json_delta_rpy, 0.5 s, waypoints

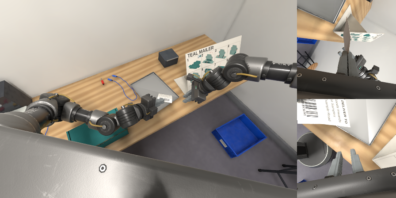R 523 -110 150, 2 42 -91, 100 2 3, 21. L 456 16 191, 71 -59 -38, 47 0 88, 0. Base. Camera 118 14 743, 52 10 -85, 20 -98 0

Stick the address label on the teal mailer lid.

{"right": {"position": {"x": -0.6, "y": 0.7, "z": 0.5}}, "left": {"position": {"x": 0.0, "y": -0.4, "z": 0.1}, "rotation": {"roll": 0.0, "pitch": 0.0, "yaw": 0.1}}, "base": {"forward": -27.1, "left": -4.2, "turn_left": 18.0}}
